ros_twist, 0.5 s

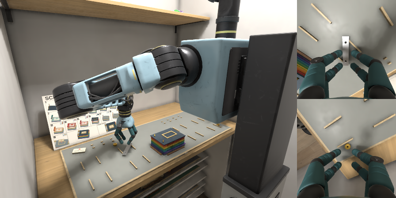R 272 -440 73, 0 1 -100, 87 -49 -1, 25, tips 19 -20 131, 19 20 131, -19 21 131, -19 -21 131. L 398 198 69, 0 0 -100, 72 69 0, 19, tips 18 18 130, 19 -17 131, -19 -17 131, -19 18 131. Base. Camera -256 520 501, 78 -55 -29, -58 -81 -1

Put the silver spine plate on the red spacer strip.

right_twist: {linear: {x: 0.000, y: 0.000, z: 0.000}, angular: {x: 0.00, y: 0.00, z: 0.00}}
right_gripper: {position: 0.025}
right_thumb: {thumb_x: 0.000, thumb_y: 0.000, thumb_z: 0.000}
right_index: {index_x: 0.000, index_y: 0.000, index_z: 0.000}
right_middle: {middle_x: 0.000, middle_y: 0.000, middle_z: 0.000}
right_ring: {ring_x: 0.000, ring_y: 0.000, ring_z: 0.000}
left_twist: {linear: {x: -0.001, y: -0.007, z: -0.053}, angular: {x: 0.00, y: 0.00, z: 0.00}}
left_gripper: {position: 0.000}
left_thumb: {thumb_x: 0.000, thumb_y: -0.022, thumb_z: -0.010}
left_index: {index_x: 0.000, index_y: 0.033, index_z: -0.012}
left_middle: {middle_x: 0.000, middle_y: 0.032, middle_z: -0.012}
left_ring: {ring_x: 0.000, ring_y: -0.033, ring_z: -0.012}
cmd_vel: {linear: {x: 0.000, y: 0.000}, angular: {z: 0.000}}
